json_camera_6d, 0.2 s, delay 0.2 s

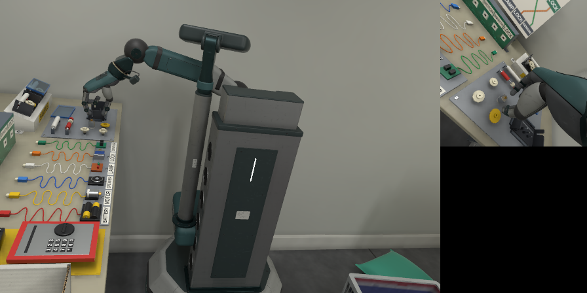R -400 -113 1171, -19 86 48, -94 -2 -33, 17, tips 15 24 124, 16 69 125, 6 44 75. Base. Camera 1290, 16 -90 -41
{"arm": {"position": [-0.400, -0.113, 1.171], "rotation": [0.275, 0.515, -0.812, -0.943, -0.019, -0.331], "gripper": 0.017, "thumb": [0.015, 0.024, 0.124], "index": [0.016, 0.069, 0.125], "middle": [0.006, 0.044, 0.075]}, "base": [0.000, 0.000, 0.000]}

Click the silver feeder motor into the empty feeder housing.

{"arm": {"position": [-0.400, -0.113, 1.171], "rotation": [0.273, 0.518, -0.811, -0.944, -0.019, -0.330], "gripper": 0.017, "thumb": [0.015, 0.024, 0.124], "index": [0.015, 0.070, 0.125], "middle": [0.006, 0.044, 0.075]}, "base": [0.004, 0.000, 0.001]}
